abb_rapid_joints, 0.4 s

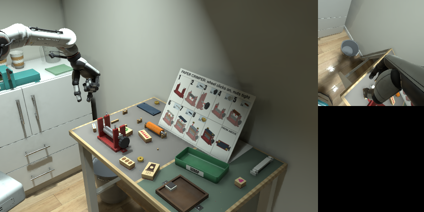R joints -13 32 76 -41 74 -5, 685 84 130, -40 -28 -87, 91 -6 -41, 20, tips 21 37 177, 22 96 178, 9 62 106, -14 58 94, -30 56 85. Torso joints 445. Base. Camera -276 -1000 831, 73 49 -47, 55 -83 0
MoveAbsJ [-13.2,32.4,76.4,-40.5,74.1,-5.3], vmax, fine, tool0;
g_MoveTo 20.5;
Set_thumb [21.3,37.0,176.9];
Set_index [21.6,95.7,178.1];
Set_middle [9.0,62.0,105.9];
Set_ring [-14.1,57.5,93.5];
Set_little [-30.3,55.7,84.7];
Set_torso [445.2];
Set_base [0.0,0.0,0.0];

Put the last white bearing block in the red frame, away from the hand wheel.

MoveAbsJ [-15.4,38.9,70.3,-57.8,85.0,7.5], vmax, fine, tool0;
Set_thumb [21.4,36.9,177.0];
Set_index [21.0,96.4,178.1];
Set_middle [8.9,61.8,105.9];
Set_ring [-14.2,57.5,93.2];
Set_little [-29.3,55.1,83.7];
